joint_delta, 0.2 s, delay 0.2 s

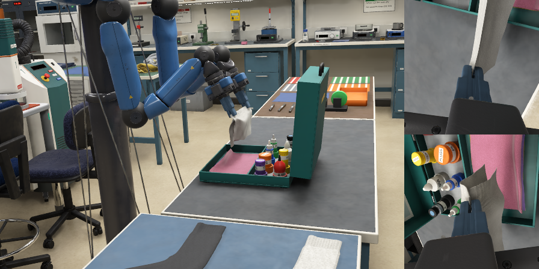R joints -32 -1 132 -19 -110 112, 430 -78 199, 44 -8 -90, -90 -2 -44, 2. L joints -18 -7 134 -4 -101 -74, 434 116 182, 44 -8 -89, -90 -2 -44, 2. Torso joints 737. Base. Camera 870 -1621 586, -33 90 -28, 94 32 -6

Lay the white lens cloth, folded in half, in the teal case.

R595491506556522437498 L433556452460474545498 B500500500
